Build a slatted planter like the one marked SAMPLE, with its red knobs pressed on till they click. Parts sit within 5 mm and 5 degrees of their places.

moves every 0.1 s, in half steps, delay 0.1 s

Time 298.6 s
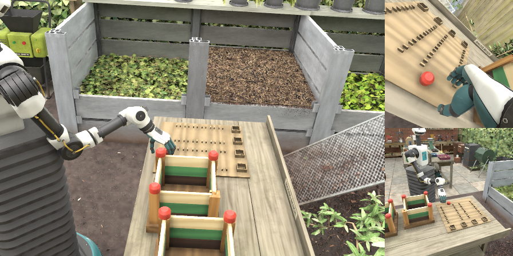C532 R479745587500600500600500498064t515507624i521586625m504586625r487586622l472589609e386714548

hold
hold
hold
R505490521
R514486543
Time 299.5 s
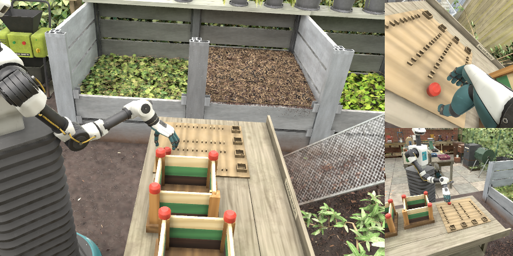C532 R483742599500600500600500498064t515507624i521586625m504586625r487586622l472589609e391709556

R501516516
R497504505
hold
hold
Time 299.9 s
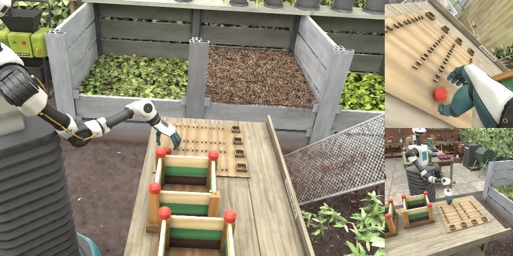C532 R484745603500600500600500498064t515507624i521586625m504586625r487586622l472589609e393706559

hold
R497516501t500512500i500488500m500488500r500488500l500487500
R497534501
R496544498t500512500i500488500m500488500r500488499l500489500
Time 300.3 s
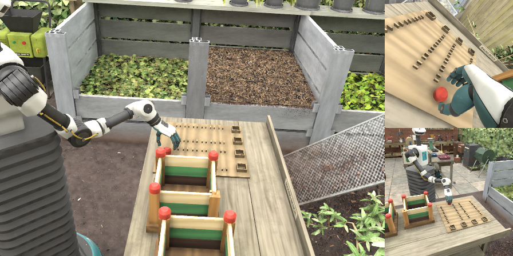C532 R484747603500600500600500498051t515513624i521580625m504579625r487580622l472580610e393706559

R498538499t500510500i500489500m500490500l500495500
R498524499t500509500i500495500m500495500r500495500l500495500
Rt500497500i500500499r500495500l500495500
Rt502514497i500492498m500497499r500494500l500495500
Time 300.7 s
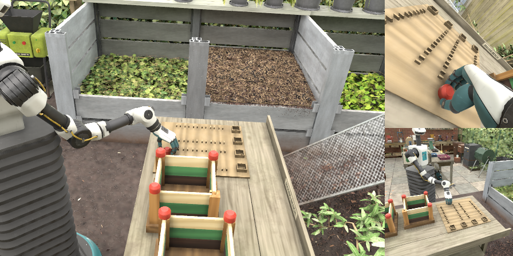C532 R485754603500600500600500498035t514521625i521571626m504570626r487570622l472572609e393707558

Rt503530491i499484496m501493498
Rt505541483i499478493m501489496
Rt504539484
R497498501t504539484i499476493m500487496r500498500l500497500
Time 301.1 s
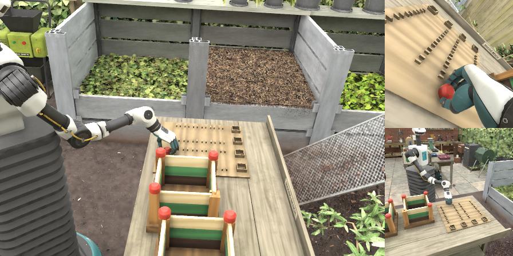C532 R484754603500600500600500498032t515524624i521570625m504570625r487565621l472568609e393707558

Rt504537485
Rt504534487i499477493r500498500
R498494499t503530489i499480494m501488496
R498470499t502526492i499483496m501490497
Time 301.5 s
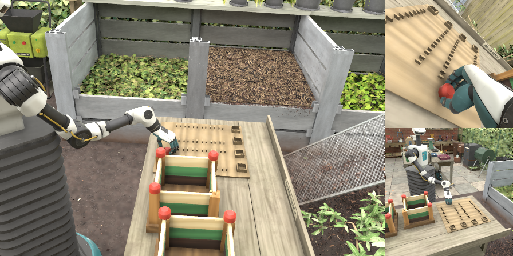C532 R484754603500600500600500498032t515524624i521571626m503570625r487563621l472565609e393707558

R501438494t502522494i499485496m501491497
R509412473t501520494
R517408448t501518495i499486496m501492497
R527414424i499486497
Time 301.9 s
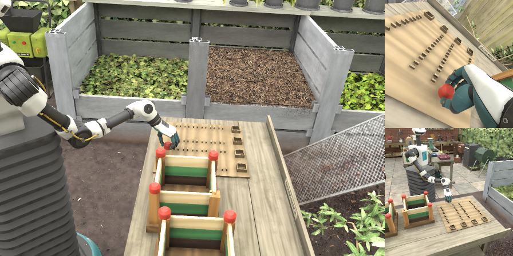C532 R486743599500600500600500498032t515523624i521571626m504570626r487563621l472565609e393707558

R532422415t502523494i499485496m501491497
R535428410t502527492i499483496m500490497
R534428412t503529491i499482495
R533430413
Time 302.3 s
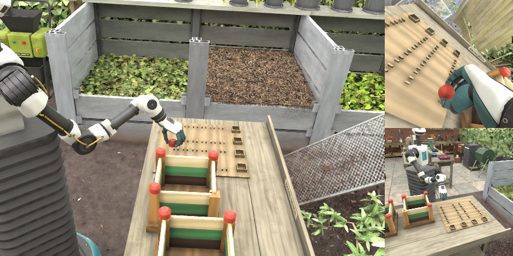C532 R493728583500600500600500498032t515523624i521570626m503570625r487563621l472565609e400707549

R532428411t503528491m501490497
R533428409
R533428409t502526492i500483495
R535432410
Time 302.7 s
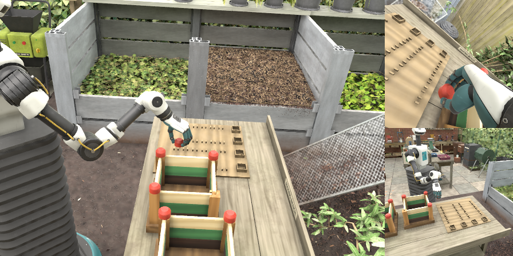C532 R500715566500600500600500498032t515523624i521570626m503570625r487563621l472565609e411705536

R536436406
R538442403t502524493i499484496m501491497
R537450400
R536460397i499485496
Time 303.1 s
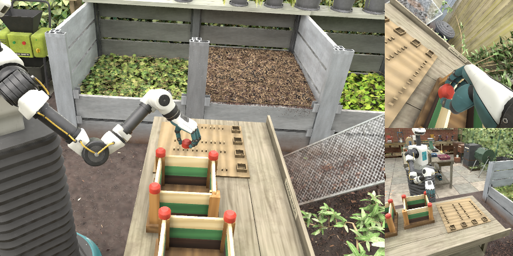C532 R507704547500600500600500498032t515523624i521570626m504570625r487563621l472565609e421698518

R537470396
R539476392t502523493
R539484392
R541490393
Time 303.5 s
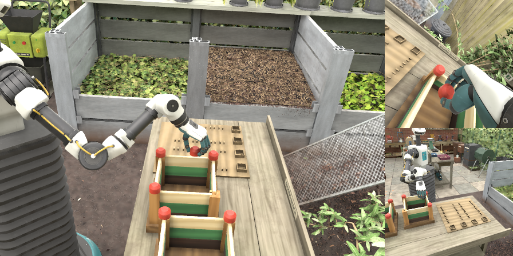C532 R516699526500600500600500498032t515523624i521570626m504570625r487563621l472565609e426688498

R541494393
R542496391
R540496390t502524493i499484496
R541496393
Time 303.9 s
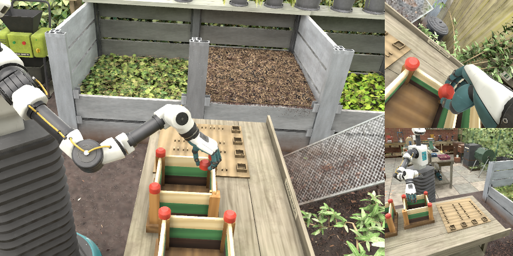C532 R524699505500600500600500498032t515523624i521570626m504570625r487563621l472565609e426677484

R538498398
R528516422
R517530448
R506526479
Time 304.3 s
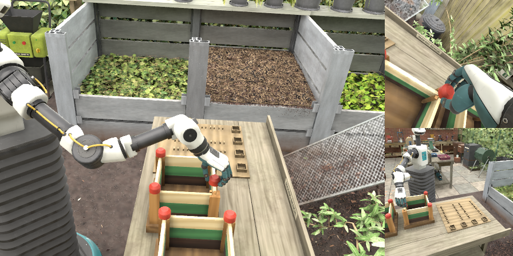C532 R532701487500600501600500498032t515523624i521570626m504570625r487563621l472565609e428671481

hold
hold
hold
R495498502
